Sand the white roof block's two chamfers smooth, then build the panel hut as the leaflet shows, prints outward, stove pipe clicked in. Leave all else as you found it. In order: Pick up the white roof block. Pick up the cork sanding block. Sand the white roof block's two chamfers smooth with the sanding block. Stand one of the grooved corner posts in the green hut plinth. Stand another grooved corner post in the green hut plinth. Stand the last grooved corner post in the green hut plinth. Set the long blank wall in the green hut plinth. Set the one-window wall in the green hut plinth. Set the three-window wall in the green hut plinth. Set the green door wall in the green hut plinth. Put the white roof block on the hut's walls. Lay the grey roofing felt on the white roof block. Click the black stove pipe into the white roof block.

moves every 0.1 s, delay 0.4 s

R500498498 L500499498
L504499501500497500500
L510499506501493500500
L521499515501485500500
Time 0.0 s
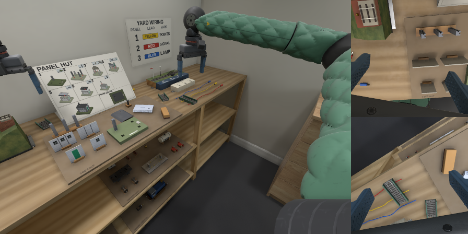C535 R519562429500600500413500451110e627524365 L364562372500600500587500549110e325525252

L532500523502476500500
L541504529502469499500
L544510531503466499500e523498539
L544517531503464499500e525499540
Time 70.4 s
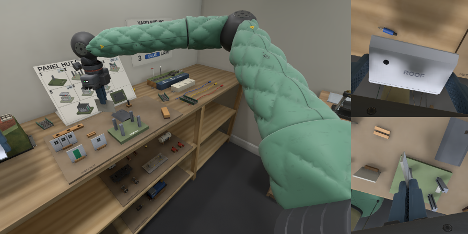C534 R429579393502600502499498600002e554514387 L372582317513598488568500573105e312543210

R512512503499471499500
R507510502500483499500
R504505501500493500500
hold
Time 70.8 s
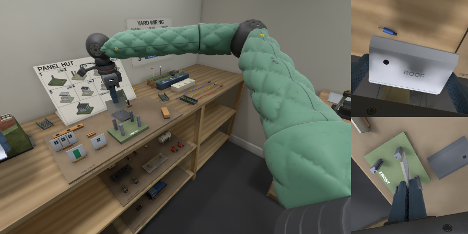C534 R438582397503600503439499579002e563519388 L371582317513598488568500573105e312543210

R501499499500500500500
hold
R501499500
R502499500
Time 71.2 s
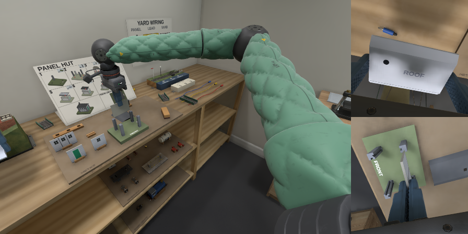C534 R440585397503600503427500568002e565522389 L371582317513598488568500573105e312543209

hold
hold
R502499499
hold
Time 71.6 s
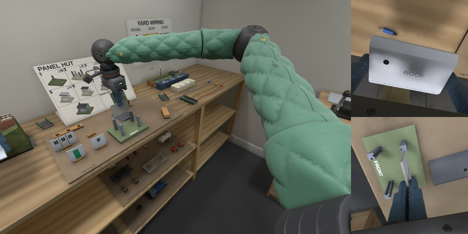C534 R440585397503600503427500568002e564522389 L371582317513598488568500573105e312543210

hold
hold
R501499500
R501500500501499500500
R501500500
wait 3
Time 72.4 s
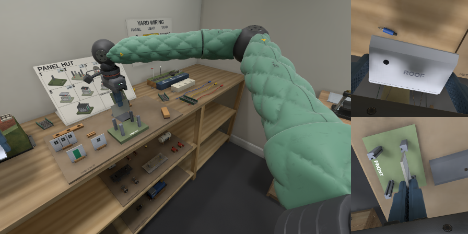C534 R440586397503600503427500568002e565522389 L371582317513598488568500573105e312543210

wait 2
R501500500
hold
R501501499499500501500
R501502499
R501503499
R501502499
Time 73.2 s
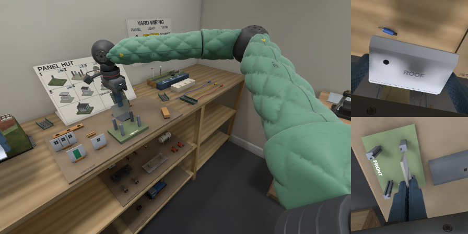C534 R440586397503600504426500568002e564522389 L371582317513598488568500573105e312543210

R501502499499500501500
R501502499
hold
hold
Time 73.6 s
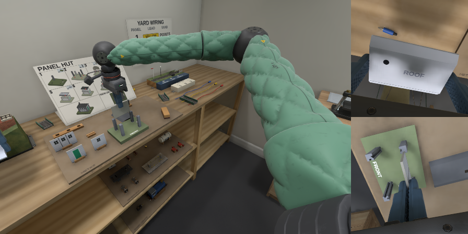C534 R440587397503600503426500568002e565523389 L371582317513598488568500573105e312543210

hold
hold
hold
hold
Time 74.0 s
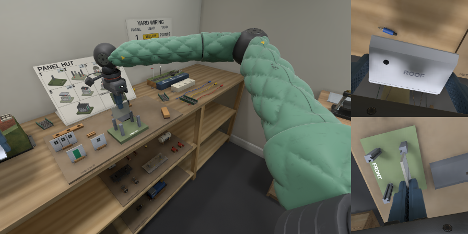C534 R439589397502600502426500568002e565524389 L371582317513598488568500573105e312543209

hold
R501502500499500501500
R501506500498500502500
R502515500
R502522500499500501500e497512503
R502525500
R501522500
R501516499
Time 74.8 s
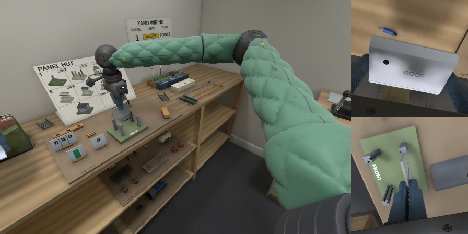C534 R439592397500600500426500568002e566526390 L371582317513598488568500573105e312543210

R501508499
hold
hold
hold
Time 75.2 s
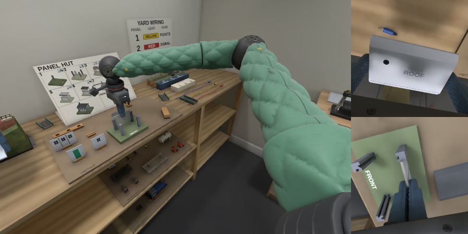C534 R440601397500600500426500568002e565530391 L371582317513598488568500573105e312543209

hold
R502499500500500500512
hold
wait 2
R501499499
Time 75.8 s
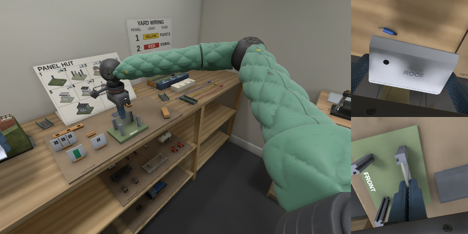C534 R440602397500600500426500568002e565530391 L371582317513598488568500573105e312543210

hold
hold
hold
R501495500500500501503
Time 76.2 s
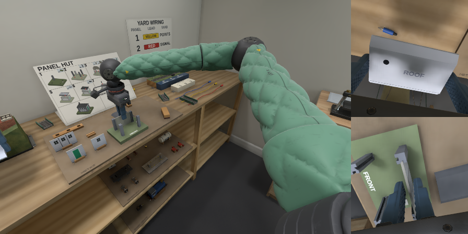C534 R440602397500600500426500568014e565530391 L371582317513598488568500573105e312543209

R501491500
R501484498
R499479495
R494477486
R489480476
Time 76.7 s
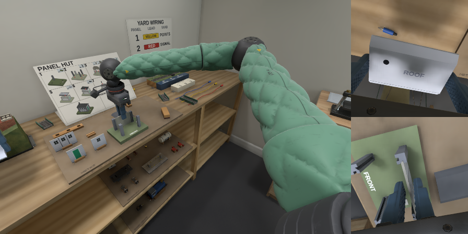C534 R440601397500600500426500568017e566530391 L371582317513598488568500573105e312543209

R484486465e476492500
R480495458e470493500
R478506454
R479513456499501500500
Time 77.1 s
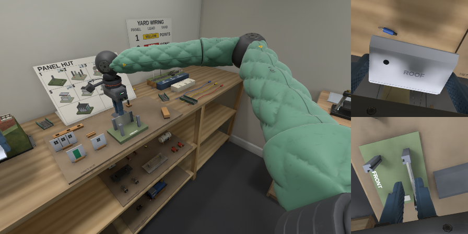C534 R437593392500600500426500568017e563526390 L371582317513598488568500573105e312543209

R483516462
R487516470
R492513480
R497507490
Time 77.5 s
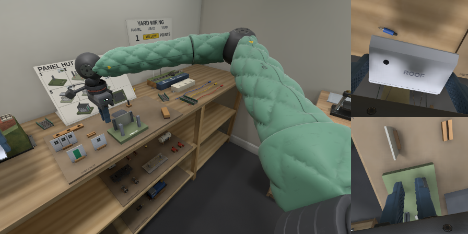C534 R428595374500600500427500568017e553524390 L372582317513598488568500573105e312543210

hold
R501500499
hold
hold
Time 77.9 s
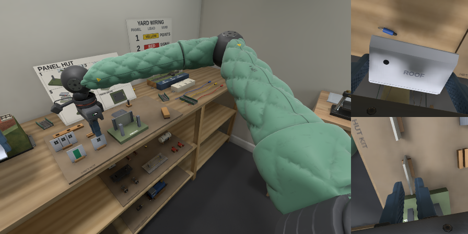C534 R424600365500600500427500568017e546526391 L372582317513598488568500573105e312543210

R501501500
R502504500
R502508500501499500500
R501510500e494506501
R501509499e494506501
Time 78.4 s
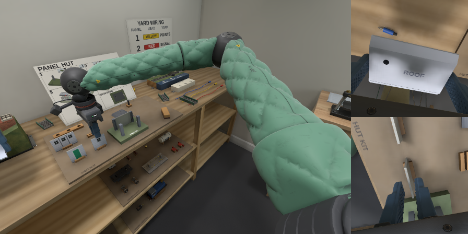C534 R423601365500600499427500568017e546527391 L372582317513598488568500573105e312543210

R501506499e495506501
hold
hold
R501498500500500500483
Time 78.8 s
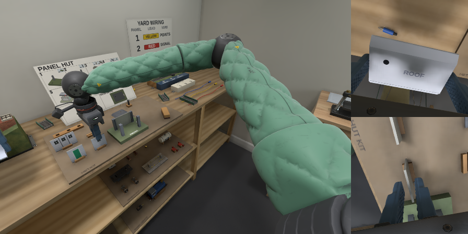C534 R423605365500600500426500568017e545528391 L372582317513598488568500573105e312543210

hold
hold
hold
hold
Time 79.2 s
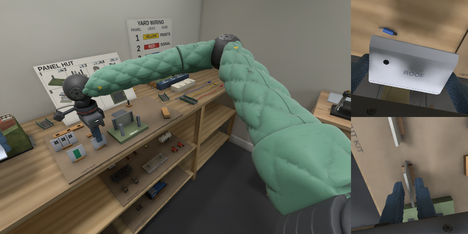C534 R423606365500600500426500568017e545528391 L372582317513598488568500573105e312543210

hold
R502495499
R502490500500501500500
R502479501500507500500
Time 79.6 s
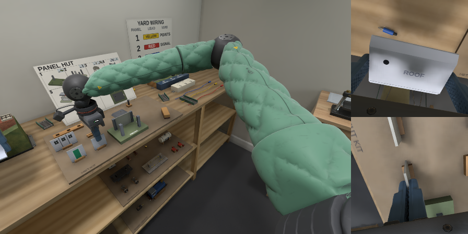C534 R423606365500600500426500568002e545528391 L372582317513598488568500573105e312543210

R503468502499514499500
R505456505499524499500e502479495
R507447508500534499500e506472493
R509445510500541498500e506471492
R511452513499543498500e507474492
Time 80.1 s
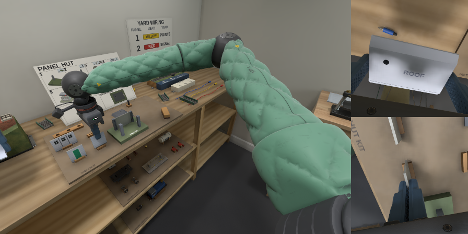C534 R424600365500600500431500572002e546525390 L372582317513598488568500573105e312543210

R516465522500545498500e511479493
R520480529500545497500e514487495
R522500531500546497500e513496498
R520515528501544497500
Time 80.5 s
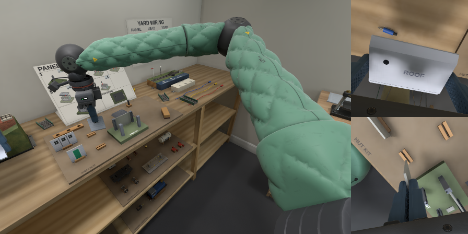C534 R426580369502600498475502597002e551512387 L372582317513598488568500573105e312543210

R515525518501535497500
R509527510501526498500
R504520504501514499500
R502510501501506500500
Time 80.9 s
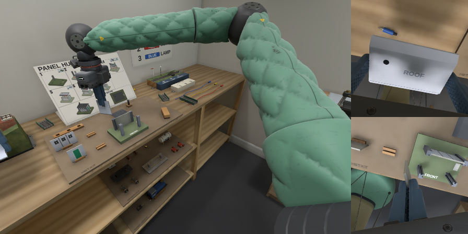C534 R434575381504600496540502592002e558508385 L372582317513598488568500573105e312543210

R501502499
hold
hold
hold
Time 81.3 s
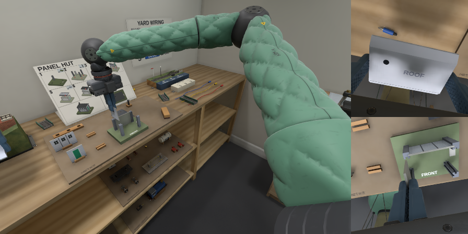C534 R437585385506600495567500574002e559510386 L371582317513598488568500573105e312543209

R502500500499500500500
R502501499
R502501499
hold
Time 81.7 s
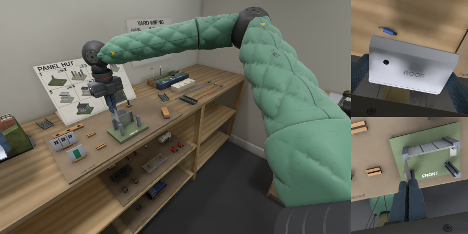C534 R437585385505600496567500574002e559510386 L372582317513598488568500573105e312543210

hold
hold
hold
hold
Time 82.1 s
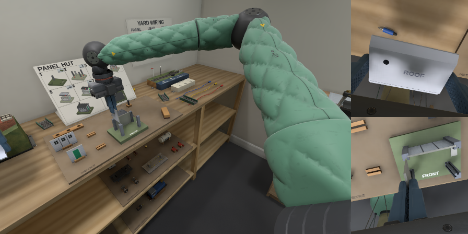C534 R437586385505600495567500574002e560511386 L372582317513598488568500573105e312543210

hold
R501500500
R501501500
R501502500
R501502500501500501500
R501503500
R502502499501500501500
R502502499501500502500
hold
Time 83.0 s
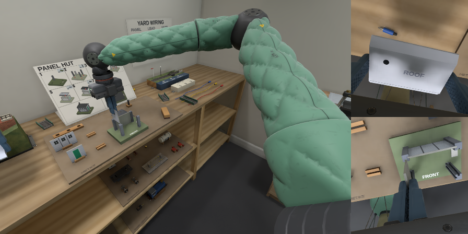C534 R437587385505600495567500574002e560511386 L372582317513598488568500573105e312543210

hold
hold
R502501499501500501500
R502504499502500502500
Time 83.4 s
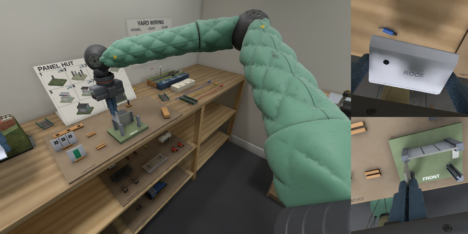C534 R437588385503600497567500574002e561512386 L372582317513598488568500573105e312543210

R503509499502500502500e497503501
R503514499502500502500e496506502
R502519499
R501522499
R501520499
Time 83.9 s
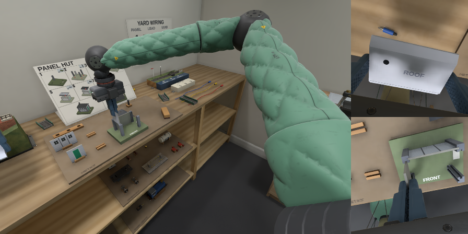C534 R437590385502600498567500574002e562512386 L372582317513598488568500573105e312543210

R501515500
R501508500
R502503499
R502500499
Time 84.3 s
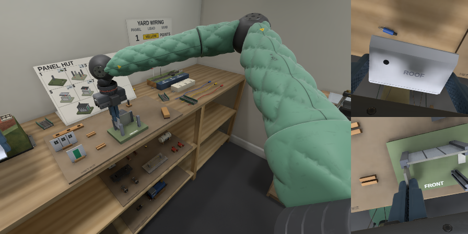C534 R437598384500600500567500574002e561516388 L371582317513598488568500573105e312543210

hold
hold
R501499500500500500512
hold
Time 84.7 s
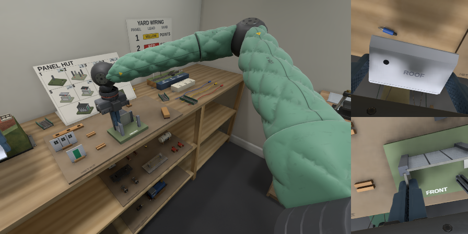C534 R438602384500600500567500574002e561517388 L372582317513598488568500573105e312543210

hold
hold
hold
hold
R501495499
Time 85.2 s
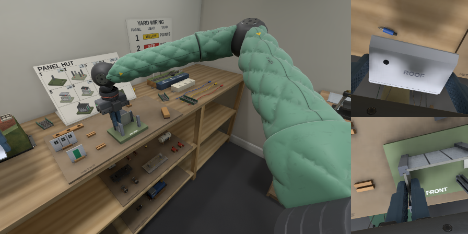C534 R437602385500600500567500574014e561517388 L372582317513598488568500573105e312543210

R501490499500501500503
R501482499
R499478499500502500500
R490479495500510500500e484488497
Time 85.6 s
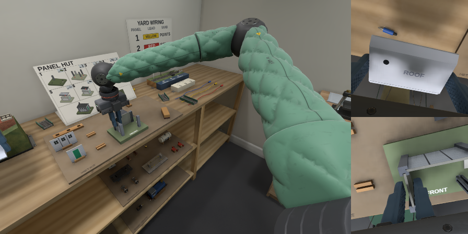C534 R437602385500600500567500574014e561517388 L372582317513598488568500573105e312543210

R478483491500521500500e471487497
R462488485500533500500e454489497
R452495481500542500500e443490495
R446498478500549500500e435488491
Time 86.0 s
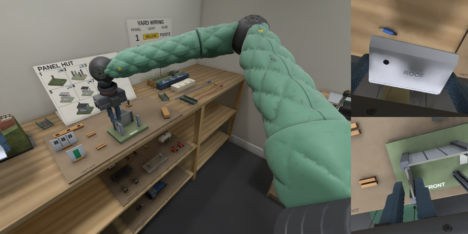C534 R437595384500600500569500572017e560513387 L371582317513598488568500573105e312543210

R445500478501551500500e434489488
R446504477501551500500e434492486
R449509479500549500500e437497485
R455515481500545500500
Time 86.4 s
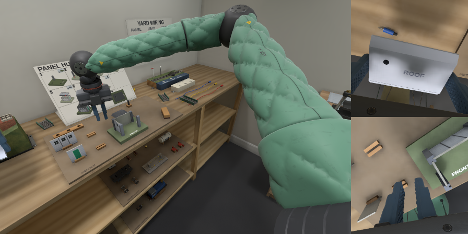C534 R420592378501600499596500529017e540506384 L371582317513598488568500573105e312543210

R463517485500538500500
R477514490501525501500
R488509495501513501500
R497503498500505501500
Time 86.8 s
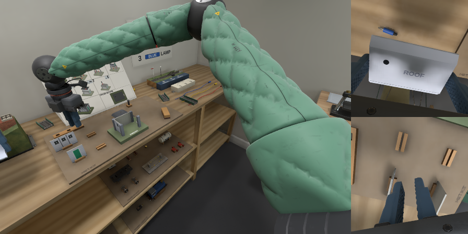C534 R398595369501600499591498459017e516502377 L372582317513598488568500573105e312543210

hold
hold
hold
R501501500
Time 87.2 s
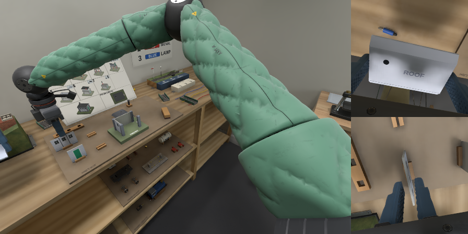C534 R389601366501600500574499433017e508503375 L372582317513598488568500573105e313543210

R502504500501500500500
R502508500
R502510499
R502509499
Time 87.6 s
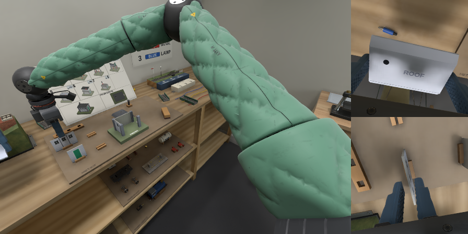C534 R388601366501600499573499432017e508503375 L372582317513598488568500573105e312543210

R501506500
hold
hold
R502498499500500501483
